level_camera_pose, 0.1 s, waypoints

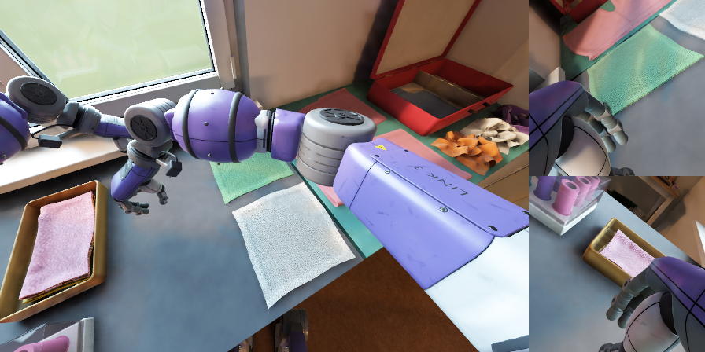R -269 389 189, 0 100 0, -89 0 -45, 25, tips 15 27 125, 23 67 125, 6 67 125, -10 40 66. L -337 389 344, 0 100 0, -89 0 -46, 25, tips 15 -27 124, 24 -67 125, 6 -67 125, -10 -40 66. Base. Head 0 55. Camera 495, 0 82 57, 100 0 0
R433597297500600500411500455025t500500500i500500500m500500500r500500500 L416597336500600500411500454025t500500500i500500500m500500500r500500500 B500500500 E500500

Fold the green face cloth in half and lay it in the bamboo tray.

R443599304500600500411500455052t500486500i500513500m500513500r500501499 L426599342500600500411500454051t500513500i500487500m500487500r500499499 B500499500 E499500
